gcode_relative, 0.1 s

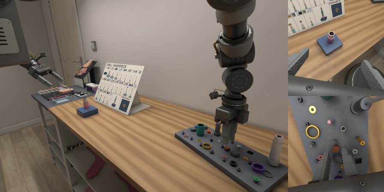R 303 -714 67, 0 0 -100, 70 -71 0, 25. L 542 129 210, 13 -72 -68, -98 -18 0, 110. Camera -221 -543 390, 93 21 -31, 20 -98 -5

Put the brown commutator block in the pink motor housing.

G4 P0
